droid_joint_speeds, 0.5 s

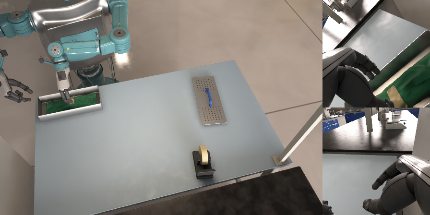R joints 99 96 -77 132 84 -42 74, 478 -290 1021, 20 68 -71, 96 -28 0, 14, tips 15 27 125, 15 67 125, 7 44 74. L joints 100 -10 -88 95 51 -96 94, 446 -147 912, 0 0 -100, -99 14 0, 57, tips 15 -10 125, 21 -83 126, 4 -83 125. Torso joints 209. Base. Camera 1350 -39 1935, -53 22 -82, 39 92 -1

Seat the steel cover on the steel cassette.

[0.01, 0.00, 0.01, 0.00, 0.01, -0.01, 0.00, 0.86, 0.000, 0.000, 0.000, 0.000, 0.000, 0.000, 0.000, 0.000, 0.000, 0.08, 0.17, -0.05, 0.15, 0.08, 0.00, 0.15, 0.60, 0.000, -0.015, 0.000, 0.000, 0.015, 0.000, 0.000, 0.013, 0.000, -0.003, 0.000, 0.000, 0.000]
